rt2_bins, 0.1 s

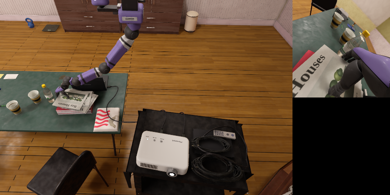R 638 219 840, -3 1 -100, 98 -18 -3, 93, tips 15 -10 122, 21 103 119, 4 106 123, -13 105 119, -28 102 98. Base. Camera -140 1365 2128, 1 -67 -74, -100 -3 1

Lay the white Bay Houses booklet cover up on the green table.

0 114 130 128 128 128 128 0 128 128 128 128 128 128 128 128 128 128 128 128 128 128 128 128 128 128
